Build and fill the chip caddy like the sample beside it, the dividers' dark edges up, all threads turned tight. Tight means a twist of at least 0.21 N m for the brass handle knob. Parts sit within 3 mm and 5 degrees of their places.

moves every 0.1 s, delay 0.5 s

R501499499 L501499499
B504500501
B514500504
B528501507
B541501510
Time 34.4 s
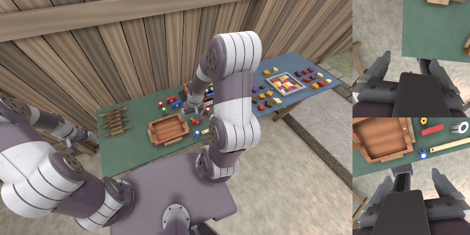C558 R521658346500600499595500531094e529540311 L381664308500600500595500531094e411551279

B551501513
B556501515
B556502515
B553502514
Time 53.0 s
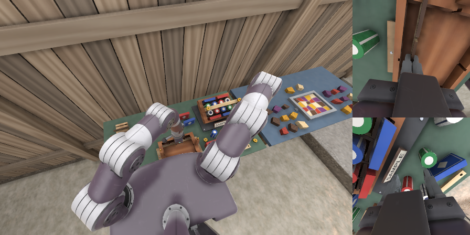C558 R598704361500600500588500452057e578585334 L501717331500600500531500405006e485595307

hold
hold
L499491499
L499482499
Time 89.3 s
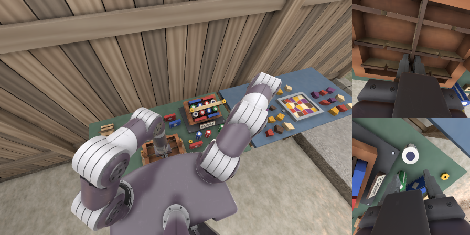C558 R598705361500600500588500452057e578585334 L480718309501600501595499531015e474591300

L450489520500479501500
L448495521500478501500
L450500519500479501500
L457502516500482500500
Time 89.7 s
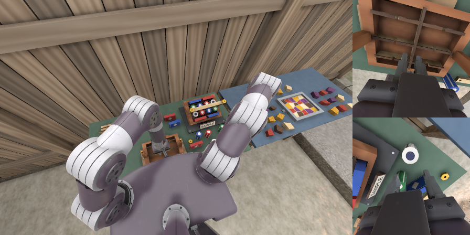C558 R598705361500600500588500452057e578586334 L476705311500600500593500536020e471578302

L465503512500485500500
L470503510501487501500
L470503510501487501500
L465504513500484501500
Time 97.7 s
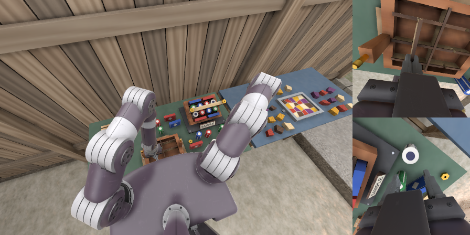C558 R598705361500600500588500452057e578586334 L467708304500600500595500531005e470582313

L500503499
L499501500
L499500500
L499500500
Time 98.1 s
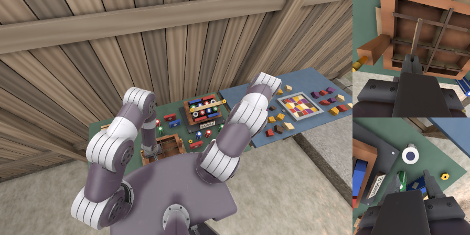C558 R598705361500600500588500452057e578586334 L466709304500600501595500531005e469583314

L499500500
L499502499
L500504498
L500505498
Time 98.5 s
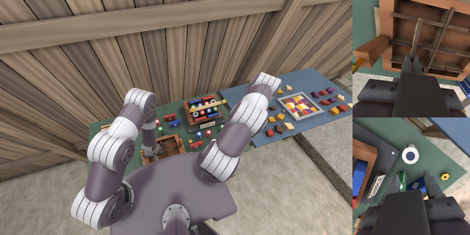C558 R598705361500600500588500452057e578586334 L466710304500600501595500531005e470584314

L500505499
L499505499
L499504499
L499504499
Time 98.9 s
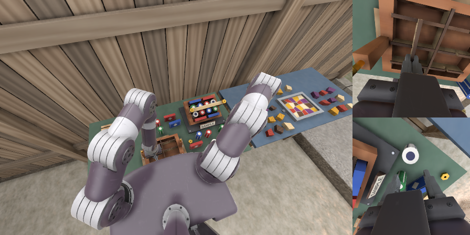C558 R598705361500600500588500452057e578586334 L466711305500600501595500531005e469585314

L500503499
hold
L501500499
L502500500
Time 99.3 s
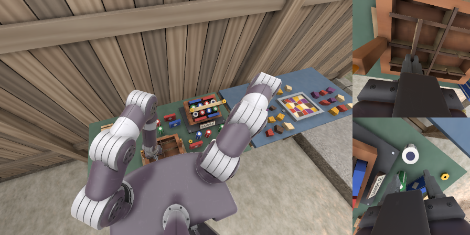C558 R598705361500600500588500452057e578586334 L466714305500600501595500531005e470587315

hold
L500500500
hold
L499500499
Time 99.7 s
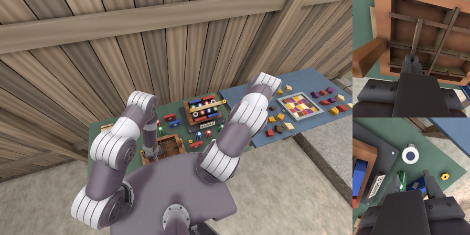C558 R598705361500600500588500452057e578586334 L467715305500600501595500531005e470589315

L499500497
L498500497
L498500498
L498502499
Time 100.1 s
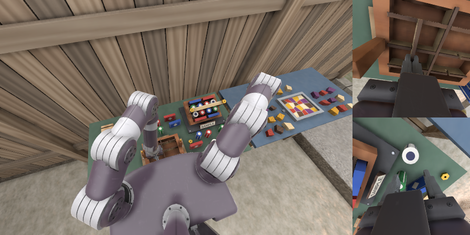C558 R598705361500600500588500452057e578586334 L467715305500600500595500531005e471589315

L499504499
L500505499
L501505499
L500505500
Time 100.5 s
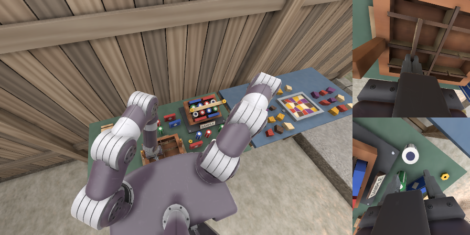C558 R598705361500600500588500452057e578586334 L467715305500600501595500531005e470589315

L500505500500500500510
hold
hold
hold
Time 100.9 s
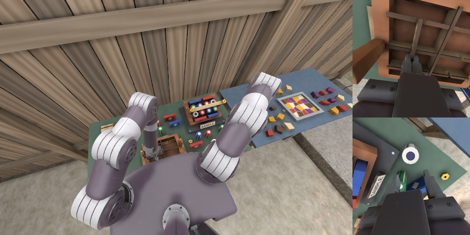C558 R598705361500600500588500452057e578585334 L467717305500600501595500531005e470591316

hold
hold
L499492498
L499481498
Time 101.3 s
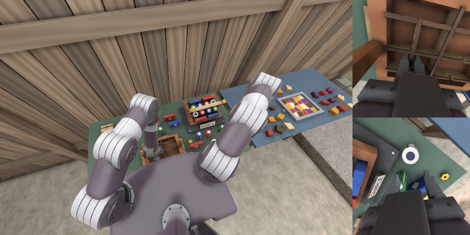C558 R598705361500600500588500452057e578586334 L467719305500600500595500531015e471593316

L496466499500502500500
L493455500500503500500
L488449501499505500500
L484448502499508500505
L480449503500509500500
L477455504500511500506
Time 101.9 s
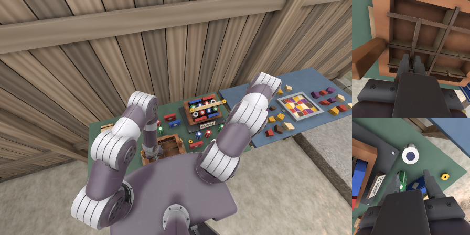C558 R598705361500600500588500452057e578586334 L467713305500600500595500531015e470589315

L468471505499515500500
L458486508499520500500
L450499510500523500500
L446505513500525500500
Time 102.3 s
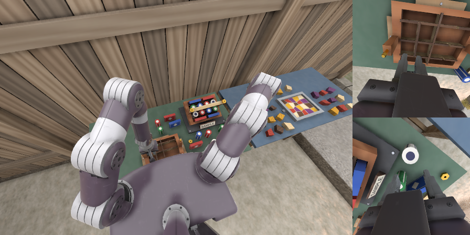C558 R598705361500600500588500452057e578586334 L461693306500600500597500522020e463569309

L446510513500525500500
L446513514500525501500
L447516513500525501500
L447517513501524501500
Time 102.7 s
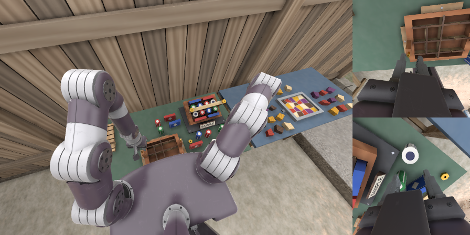C558 R598705362500600500588500452057e578586334 L447683309501600500600499499026e448556303

L446517513501524500500
L445517514500525500500e460521499
L444517515500525500500
L443518516501527499500
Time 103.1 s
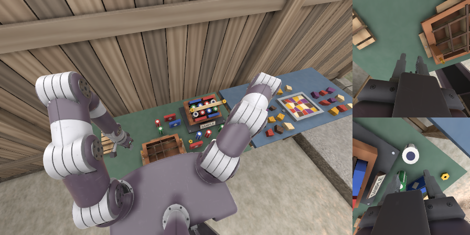C558 R598705361500600500588500452057e579586334 L426688313501600499593499464026e429561305

L443517514501526500500
L447520510501524501500
L449520510501523501500
L452521509501522501500
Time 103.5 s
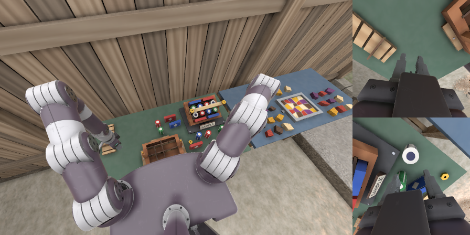C558 R599706361500600500588500452057e579586334 L406698317500600499577500437026e412570307

L466520506500516501500
L482517502500509501500
L492510500
hold
